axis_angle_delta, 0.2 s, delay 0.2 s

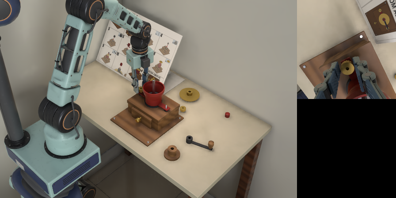R 463 60 118, 0 0 -100, 98 -22 0, 30. Base. Camera -498 -915 1240, 54 52 -66, 70 -72 0

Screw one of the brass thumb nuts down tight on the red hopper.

position: -0.4 0.3 0.0; rotation: 0.00 0.00 1.00 13.5
